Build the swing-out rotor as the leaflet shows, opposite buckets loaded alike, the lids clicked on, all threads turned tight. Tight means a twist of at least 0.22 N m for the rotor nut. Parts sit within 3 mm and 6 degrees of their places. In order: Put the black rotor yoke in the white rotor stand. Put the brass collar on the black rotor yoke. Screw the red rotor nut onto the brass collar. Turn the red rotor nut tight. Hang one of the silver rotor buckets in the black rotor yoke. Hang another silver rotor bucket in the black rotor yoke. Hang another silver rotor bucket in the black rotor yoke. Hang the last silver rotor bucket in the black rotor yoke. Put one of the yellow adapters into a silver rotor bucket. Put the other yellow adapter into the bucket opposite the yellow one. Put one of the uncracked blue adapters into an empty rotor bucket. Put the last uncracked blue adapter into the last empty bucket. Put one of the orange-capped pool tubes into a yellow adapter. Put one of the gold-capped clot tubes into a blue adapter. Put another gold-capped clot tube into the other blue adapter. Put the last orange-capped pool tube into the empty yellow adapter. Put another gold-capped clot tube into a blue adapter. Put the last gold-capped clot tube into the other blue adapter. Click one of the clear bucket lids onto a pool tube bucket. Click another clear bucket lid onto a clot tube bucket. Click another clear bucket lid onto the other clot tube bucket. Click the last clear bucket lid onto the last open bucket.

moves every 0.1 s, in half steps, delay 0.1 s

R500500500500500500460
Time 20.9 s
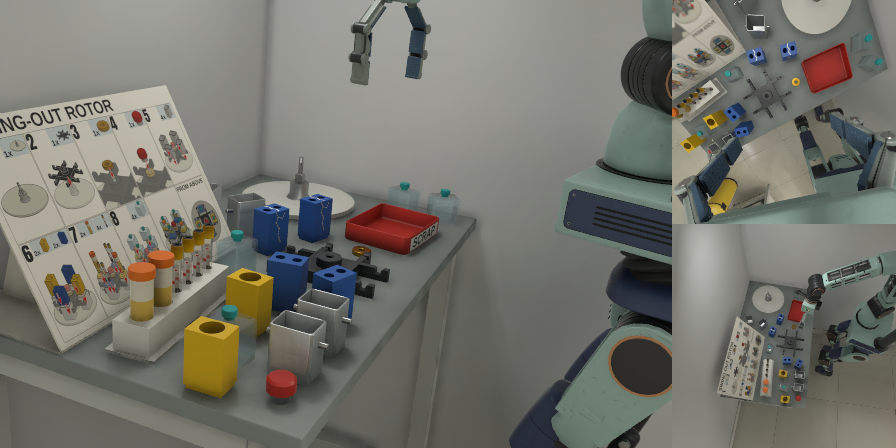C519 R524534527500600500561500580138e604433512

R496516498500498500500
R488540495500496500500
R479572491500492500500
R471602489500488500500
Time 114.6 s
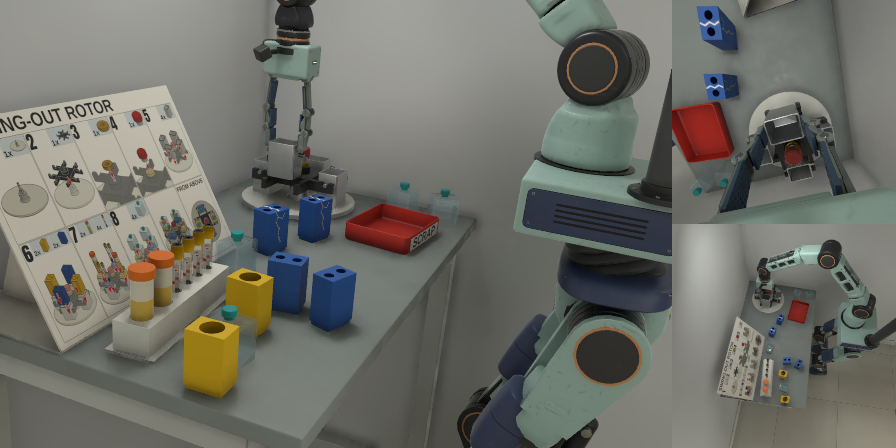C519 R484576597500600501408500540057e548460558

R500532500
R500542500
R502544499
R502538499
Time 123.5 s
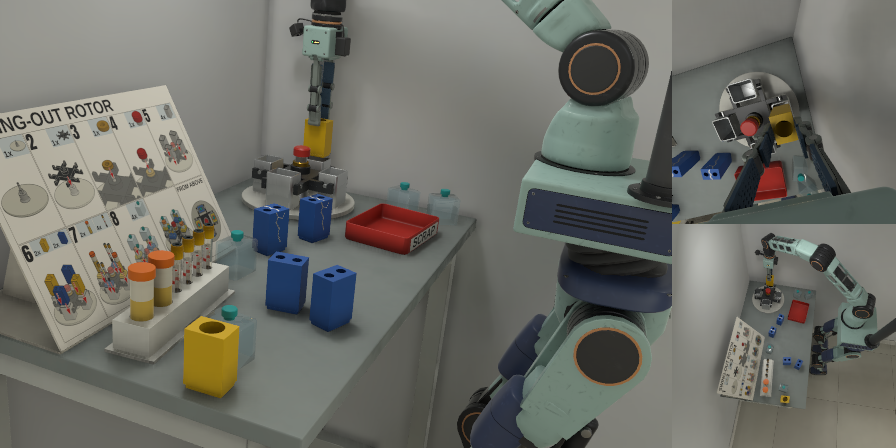C519 R499569632500600500541500591035e543468562

R500542500
R500554500
R500556500
R500550500
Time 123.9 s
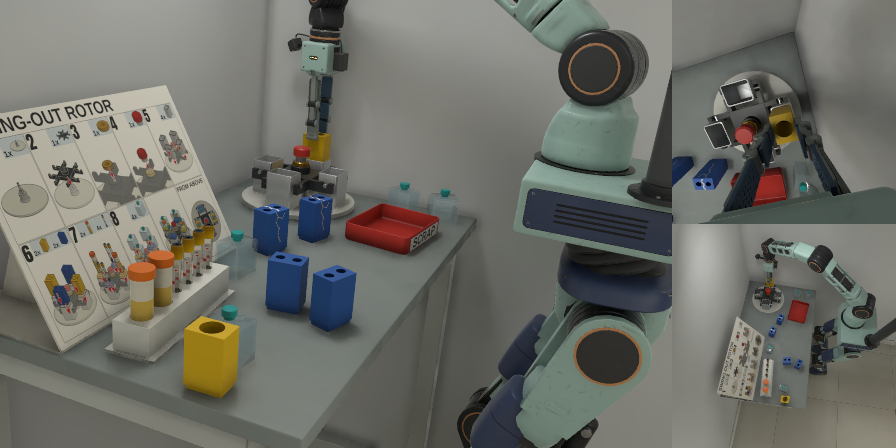C519 R499578631500600500541500591035e541472564

R500534500
R500522500
hold
R500502500
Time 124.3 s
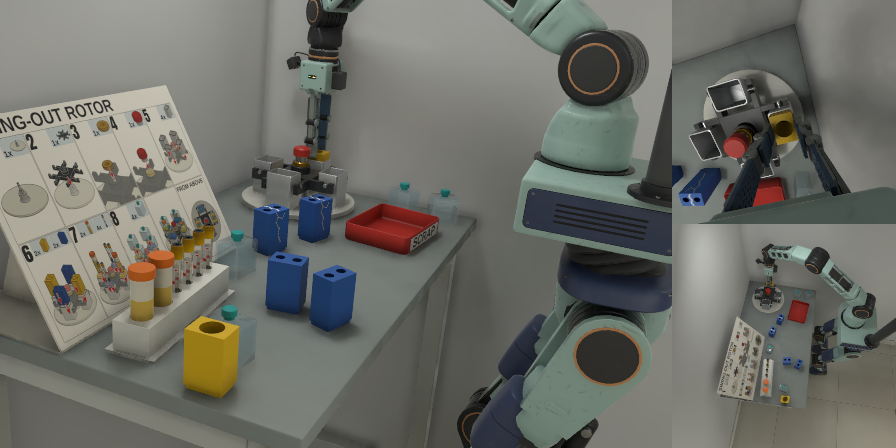C519 R499586631500600500541500591035e540475565

hold
hold
R499500498500500500510
hold
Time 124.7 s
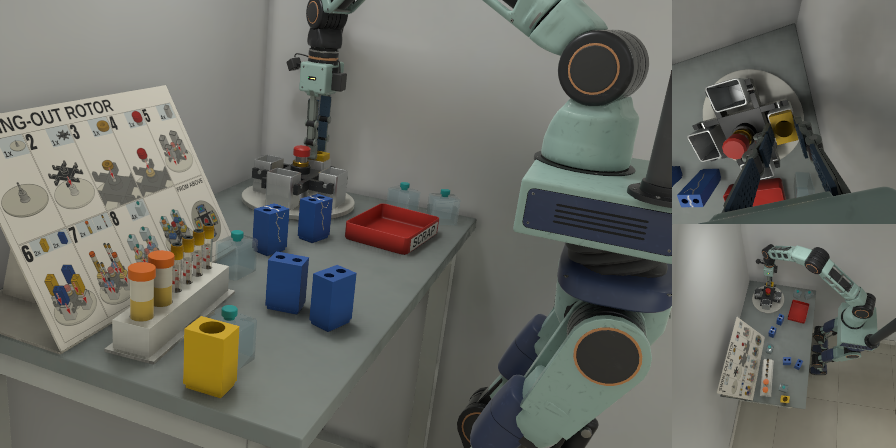C519 R499587631500600500541500591035e540476565

R500500500
hold
hold
R500488500
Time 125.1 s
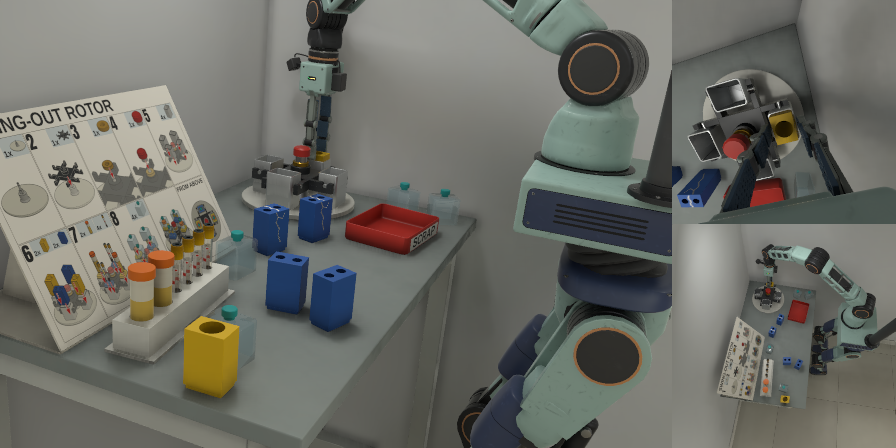C519 R499587631500600500541500591045e540475565

R499470498500500500507
R499442480
R495422458
R490428426
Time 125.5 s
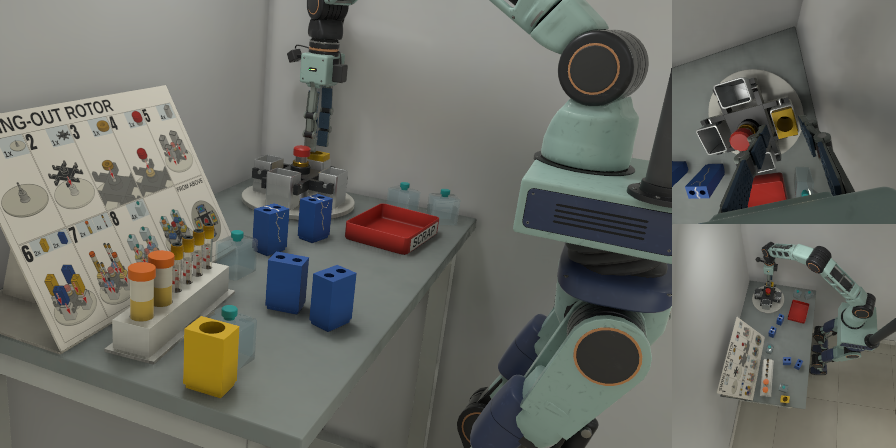C519 R499580630500600500541500591052e541471563

R486450396e510438423
R484472380499498498500e509446419
R482486376e510454425
R485496378e512462432
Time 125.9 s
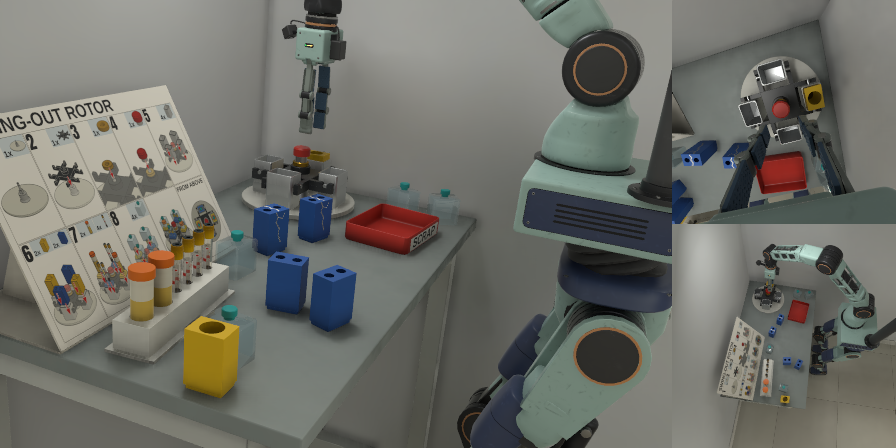C519 R496568609500600501540499592052e544458547

R485502378e513470436
R484506376498498501500e512476439
R484508376
R484510376
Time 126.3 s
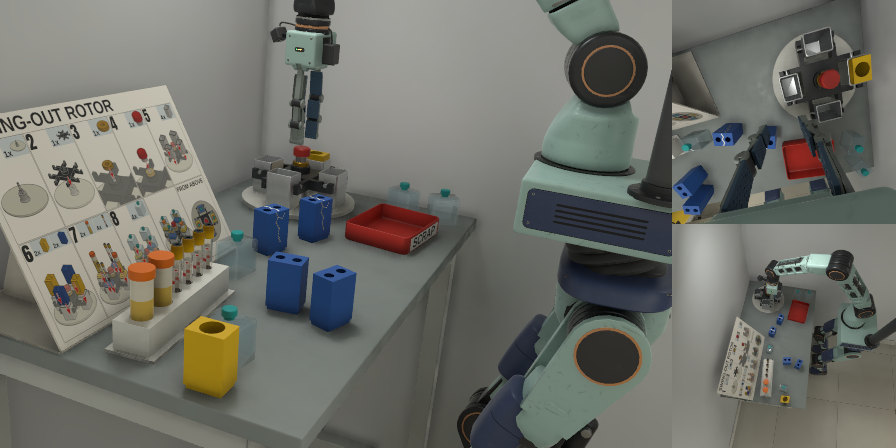C519 R492568581500600501540499592052e548450532

R482510376
R482510374498498499500
R482510376
R485510378
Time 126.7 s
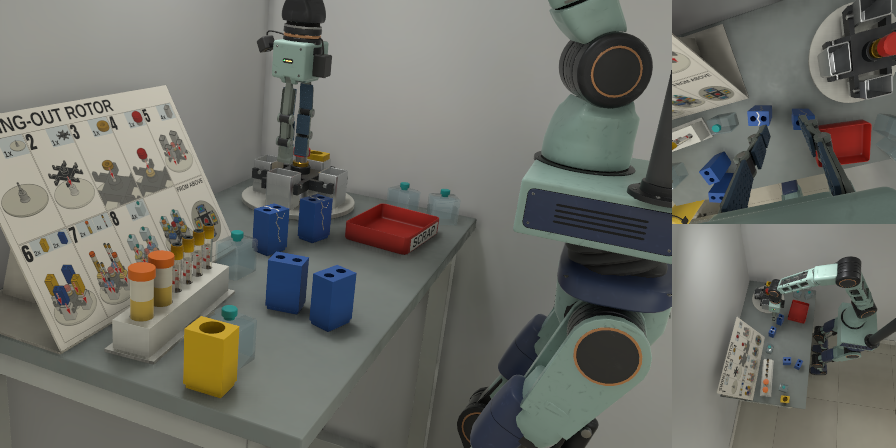C519 R488570554500600500539500592052e550447520

R484510374
R482508376500498500500
R484510376
R484510376
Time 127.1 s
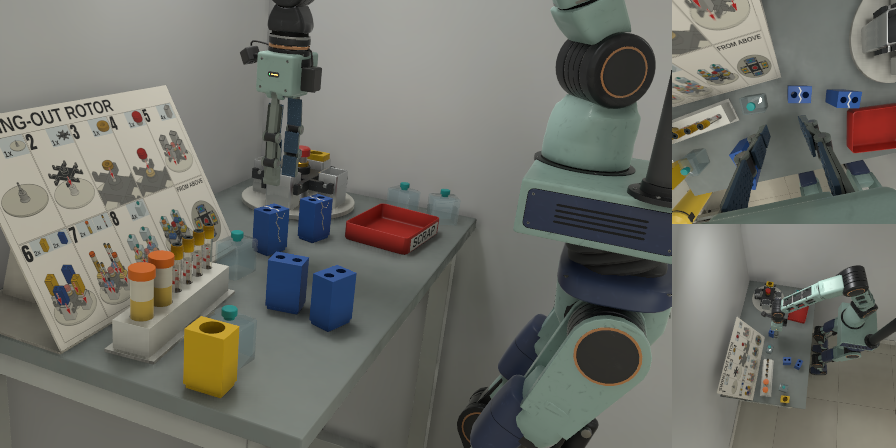C519 R485573526500600501538499593052e551447509

R483510378e495514445
R482510376498498501500e494518441
R484510374
R484508376
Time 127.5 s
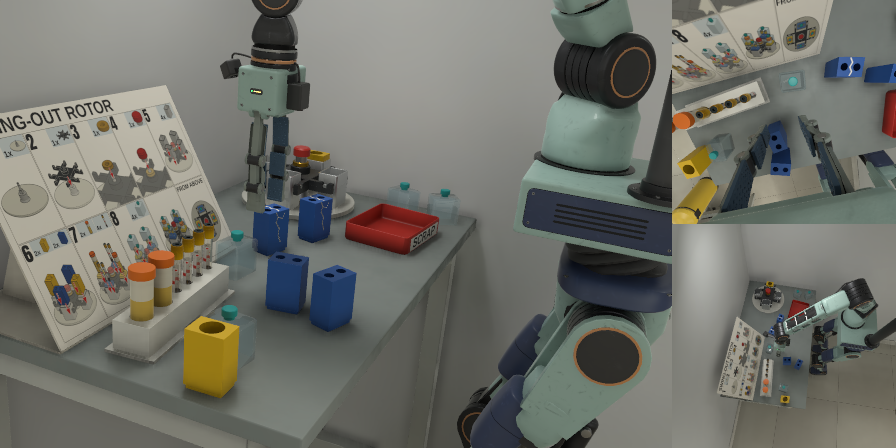C519 R481575499500600501537499593052e550450497

R484508376
R482510376498498501500
R482510374
R483510378
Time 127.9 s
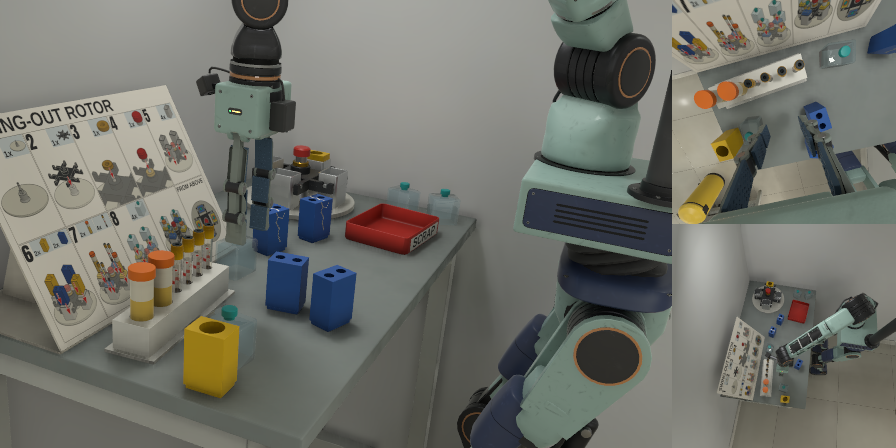C519 R478577471500600500537500593052e548456485

R485510378498498501500
R485516384
R485520394
R490526428
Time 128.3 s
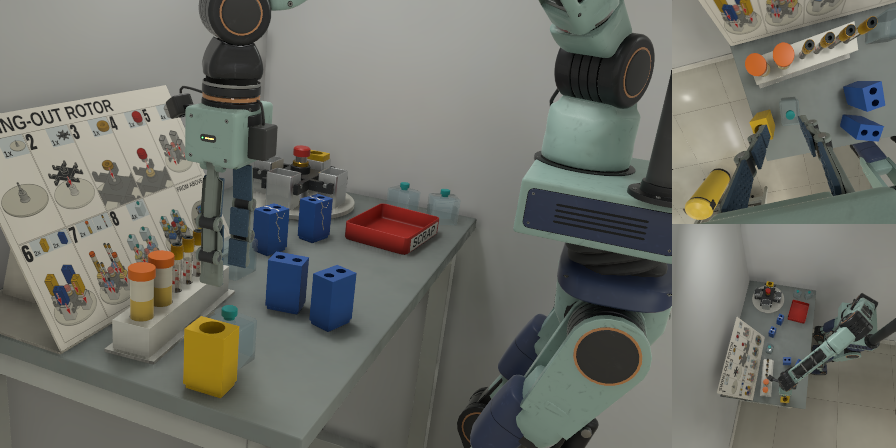C519 R474579444500600500536500593052e545467473

R496528462
R498520486
hold
hold
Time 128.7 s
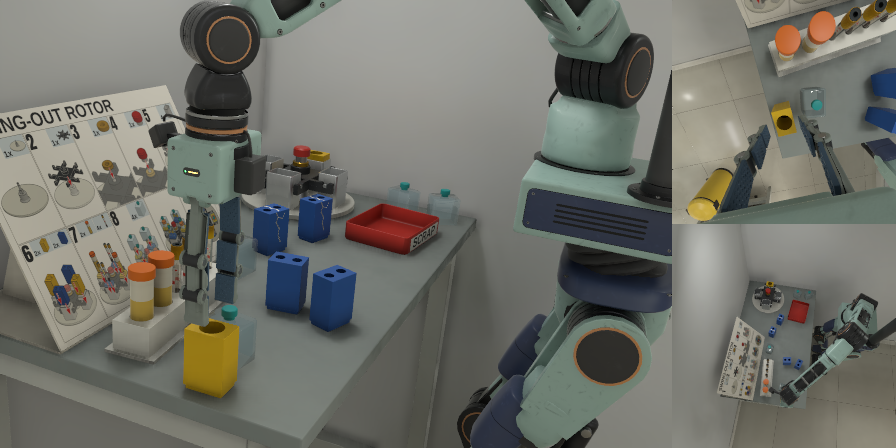C519 R473585433500600500536500593052e543474467

hold
R501518502
R501534502502500501500
R501534502
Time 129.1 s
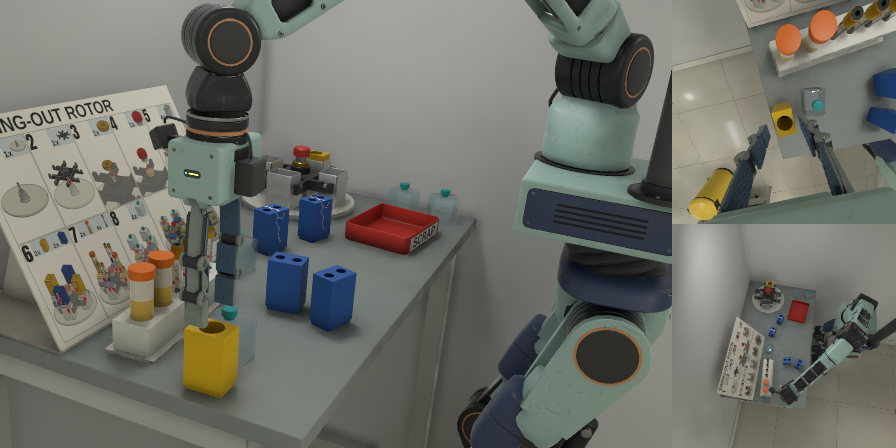C519 R473586433500600500536500593052e543475467

R500522500500500500473
R500512500
hold
hold
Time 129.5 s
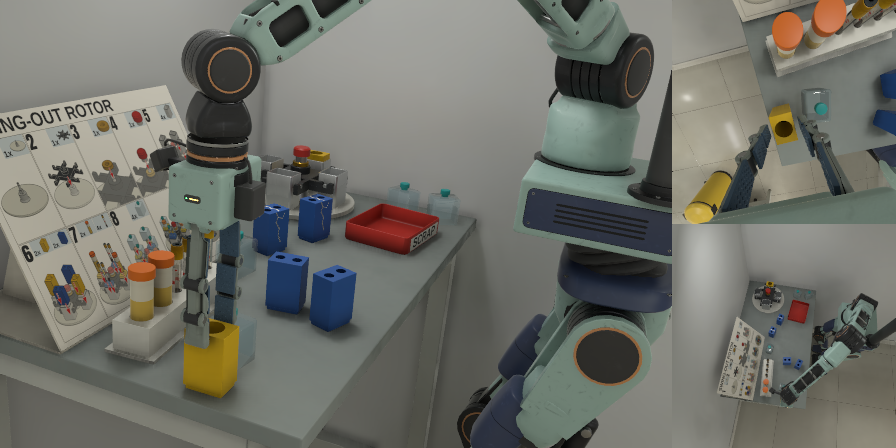C519 R473592434500600500536500593046e542477466

hold
hold
R500494500
R500472500
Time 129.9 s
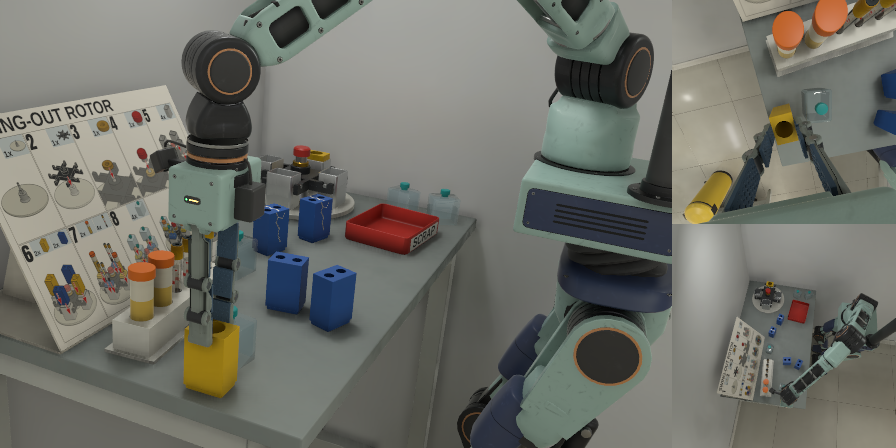C519 R473592433500600500536500593035e542477466

R501446504
R501412512e526456511
R502390522
R503382543
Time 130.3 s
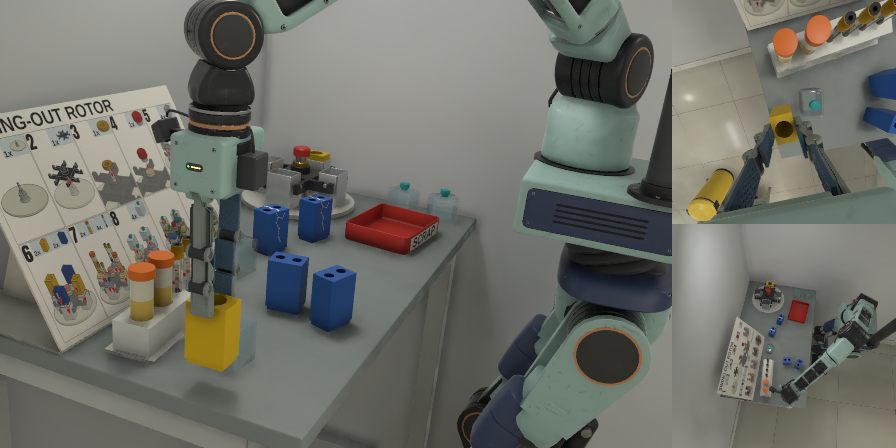C519 R473580435499600500536500593035e545471468

R504396565
R504418590
R507438608
R508464618502502499500
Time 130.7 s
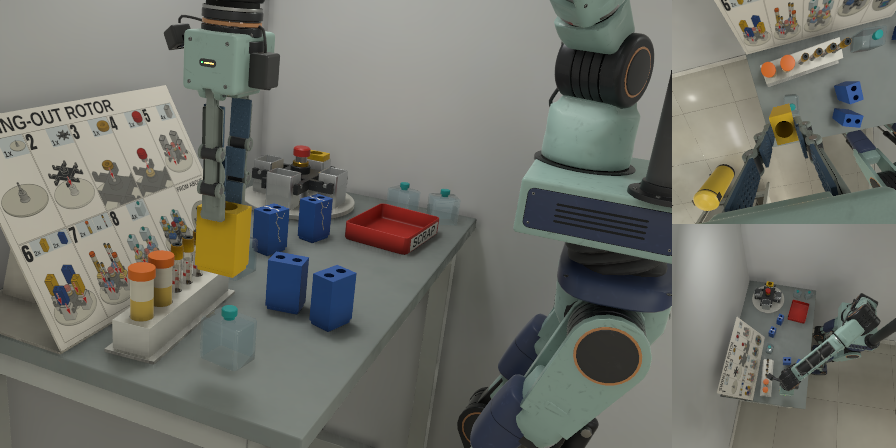C519 R474557448499600500536500593035e552457478

R507484625
R507500625
R508508626
R508510626
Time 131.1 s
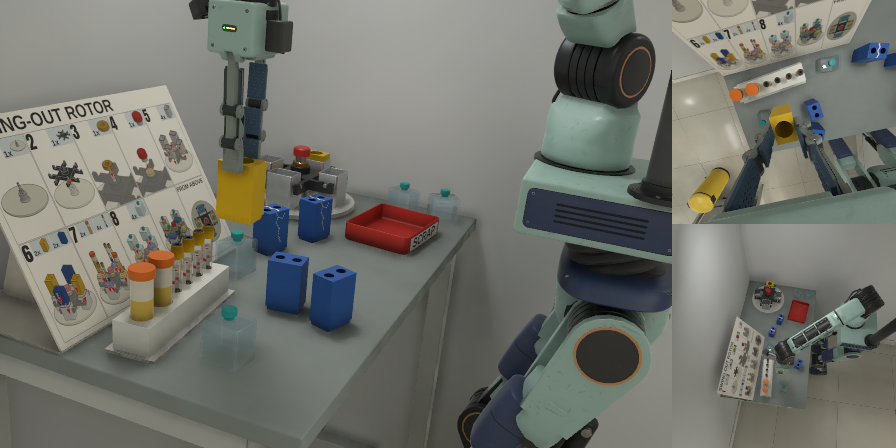C519 R476553476499600500536500593035e556448491

R506510627502502499500
R507510625e497492536
R508512626500502500500e495496535
R508512628
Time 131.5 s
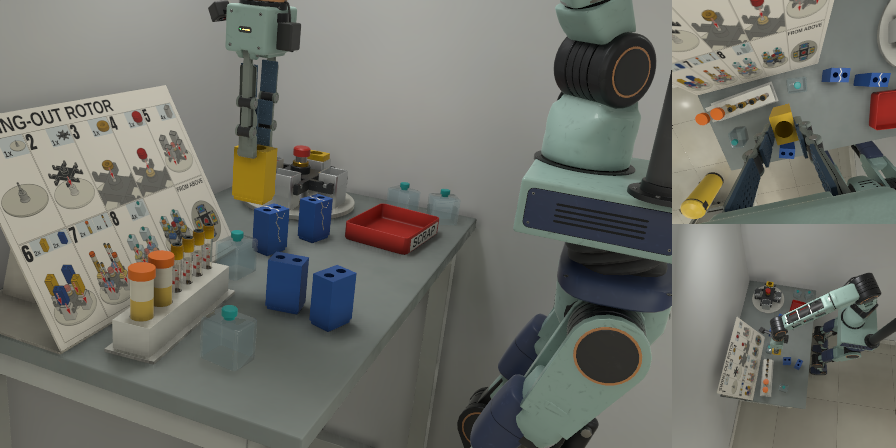C519 R477555503500600501537500593035e556445500

R508510626
R508510626502502499500
R507512625
R506512627
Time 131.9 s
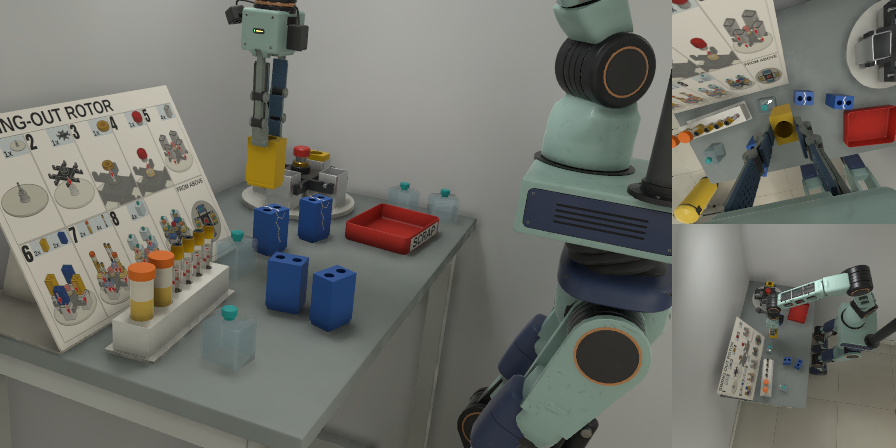C519 R479558532500600500538500592035e553445510

R508510628
R508510628
R508510626502502499500
R506510627
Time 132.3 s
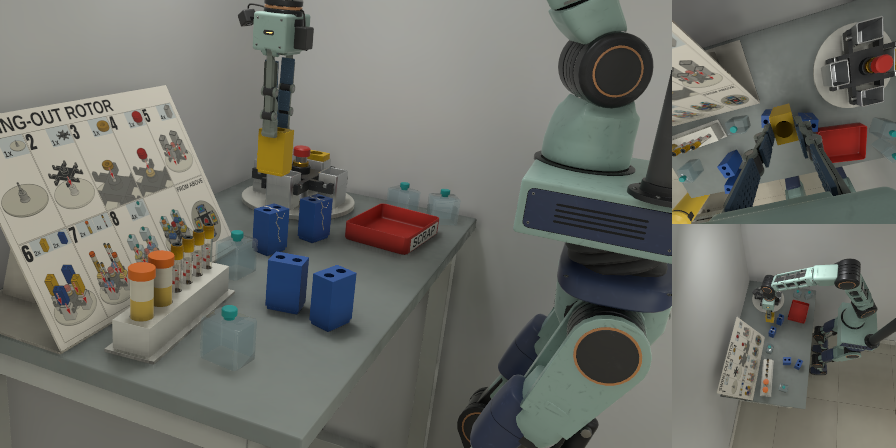C519 R481560560500600500538500592035e548448522

R507512625501502502500
R507512616501502502500e476532554
R505512602
R502520568
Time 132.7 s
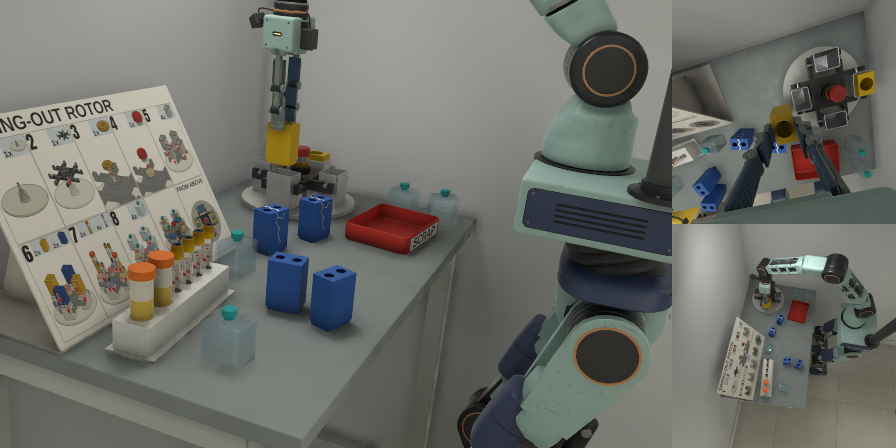C519 R483563587500600500540500592035e542455535

R503526534
R501518510
hold
hold
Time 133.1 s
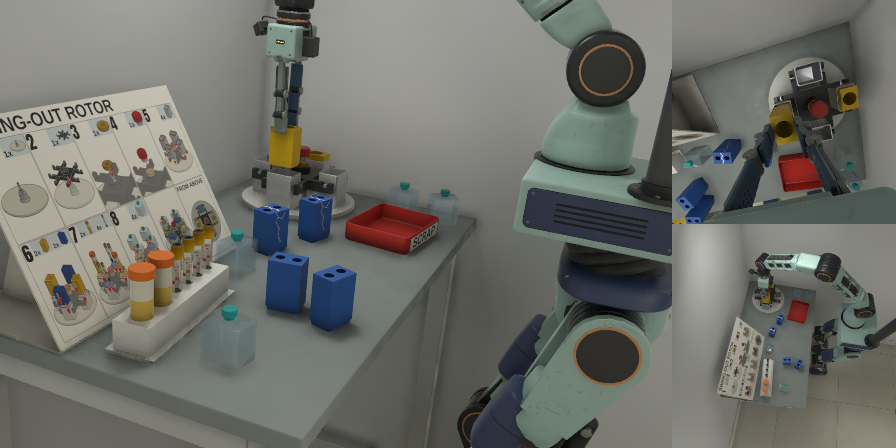C519 R483567597500600500540500592035e539460541

hold
R504508499
R506518498
R504524499
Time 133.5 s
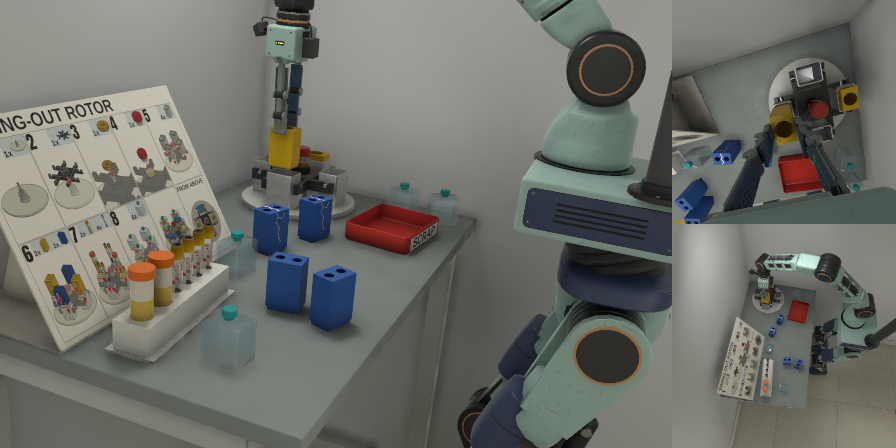C519 R483568597500600501540500592035e539460541

R502528499
R500542500
R500554500
R500556500
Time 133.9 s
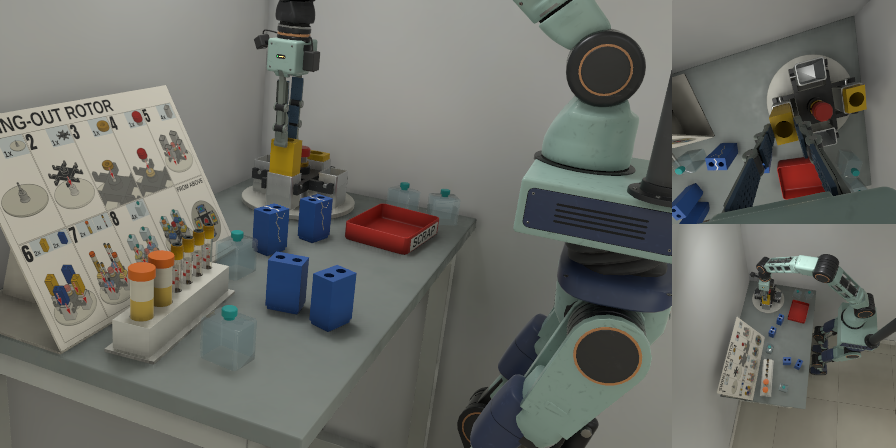C519 R484575597500600500540500592035e537462542

R500550500
R500536500
R500520500
R500508500
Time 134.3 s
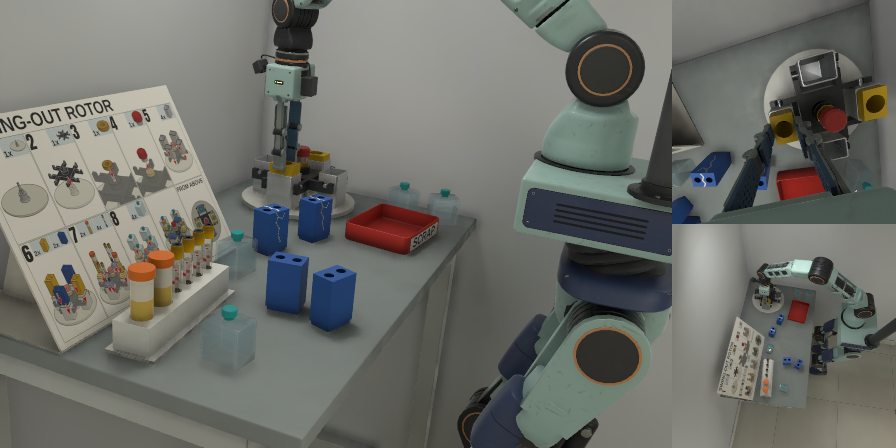C519 R484586597500600500540500592035e534467544

R500502500
hold
hold
R500500500500500500510
hold
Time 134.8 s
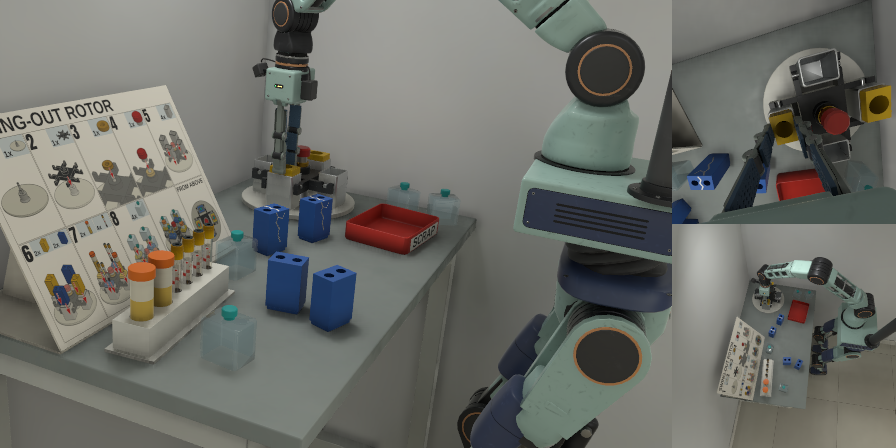C519 R484587597500600500540500592035e534467544

hold
hold
R500492500
R500478500
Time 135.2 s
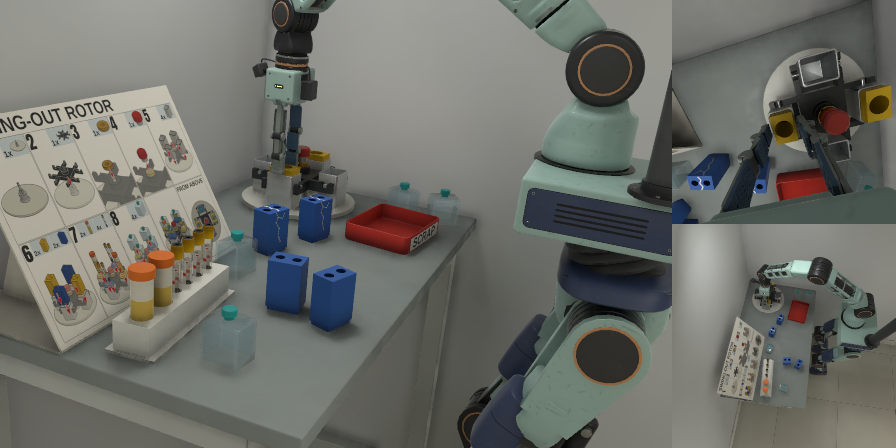C519 R484587597500600500540500592045e534467544

R504468484500502500521
R509468456500504500500
R516474421500506500500
R521488395500508500500
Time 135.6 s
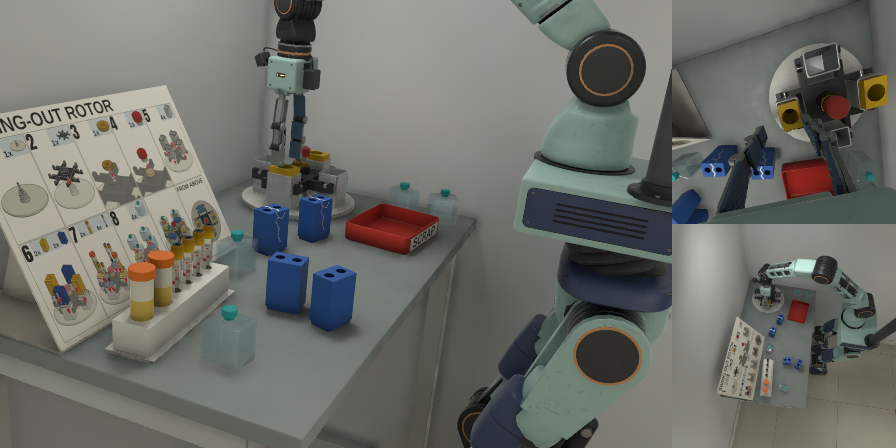C519 R485580591499600500542500591067e537462540

R525498379499508498500e523460425
R526502377499510498500
R526502375499510498500
R526502377499510498500
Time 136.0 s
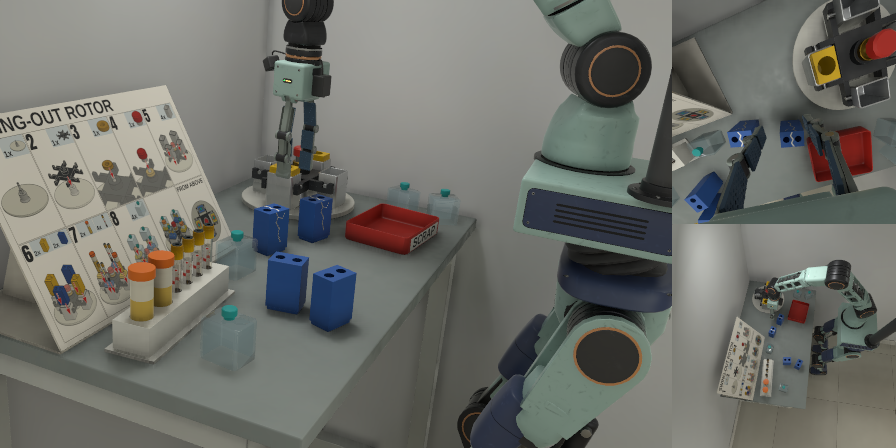C519 R491580564500600501548499588066e543453525

R526502377499508498500
R526502375498508499500
R526500375498510501500
R526500377498510501500
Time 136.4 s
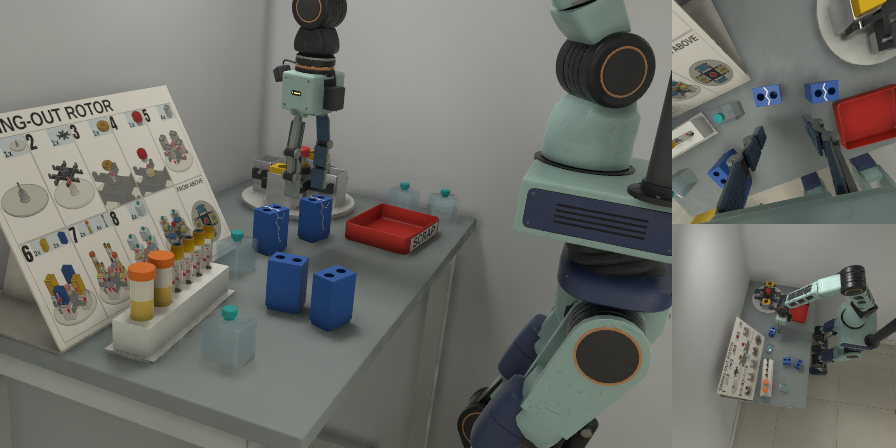C519 R496580537500600501554499584066e550447512

R526500377499508498500
R526502375499510498500
R526502375498510499500e530496444
R526500377498510499500
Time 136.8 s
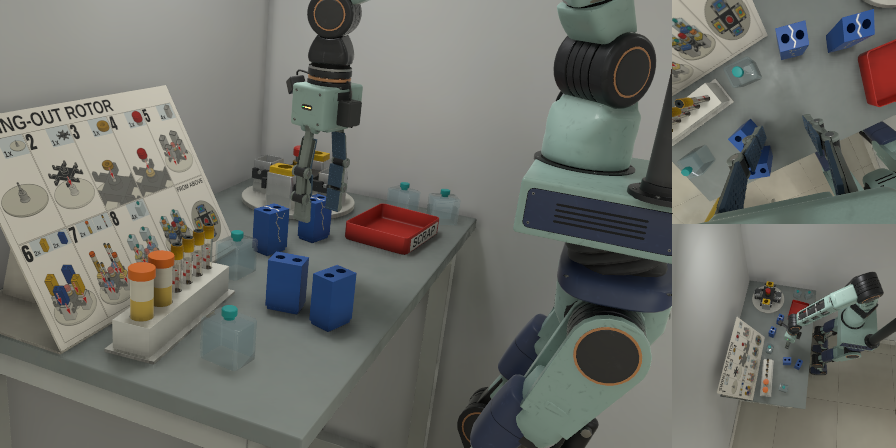C519 R502580509500600501560499580066e558444500

R525504381498508499500
R523510388498508501500
R518518414500506500500
R510526447500504500500
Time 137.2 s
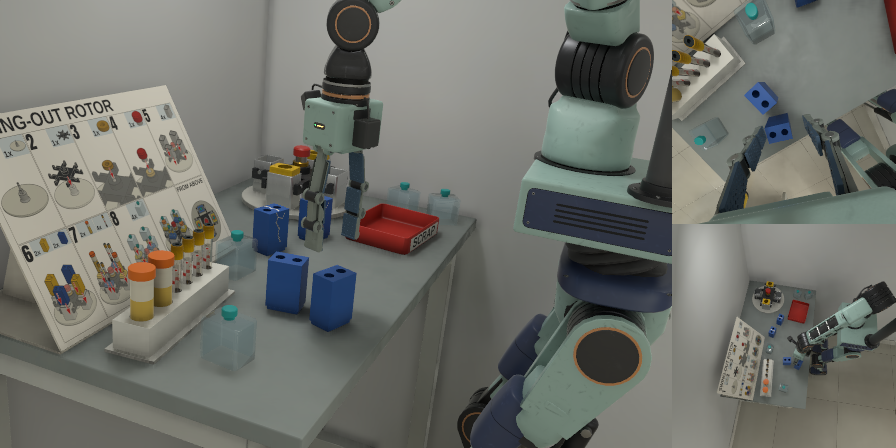C519 R507582484500600501565499576066e564444488

R504524476
hold
hold
hold
